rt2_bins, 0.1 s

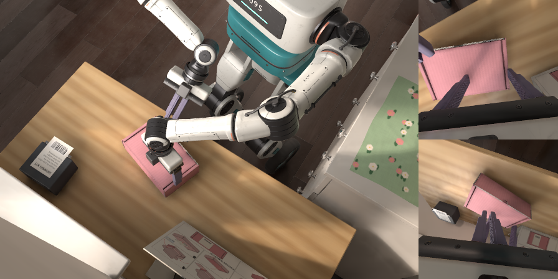R 474 -2 135, 63 4 -77, -29 94 -19, 9. L 563 87 77, 0 2 -100, 5 100 2, 99. Base. Camera 786 476 1338, -28 -27 -92, -73 68 2

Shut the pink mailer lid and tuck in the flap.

0 134 121 132 120 130 139 225 128 128 128 128 128 128 56 128 128 128
